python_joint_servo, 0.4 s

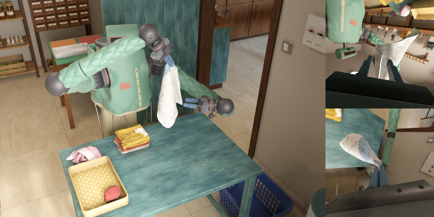R joints 119 34 -76 94 -49 83 -133, 670 6 613, -1 57 -82, -41 75 52, 3. L joints 61 32 -38 96 152 -92 -56, 686 96 366, -70 -71 -4, 71 -70 0, 42. Torso joints 568. Base. Camera 1937 -736 1282, -74 40 -54, 48 87 -1
right.servo_j([2.079, 0.594, -1.332, 1.639, -0.860, 1.455, -2.319])
right.gripper.move(0.003)
left.servo_j([1.062, 0.562, -0.664, 1.671, 2.659, -1.610, -0.980])
left.gripper.move(0.042)
torso.move(0.568)
base.move(0.000, 0.000, 0.000)

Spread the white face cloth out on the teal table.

right.servo_j([2.079, 0.594, -1.331, 1.640, -0.861, 1.454, -2.320])
right.gripper.move(0.002)
left.servo_j([1.041, 0.551, -0.661, 1.731, 2.644, -1.565, -0.958])
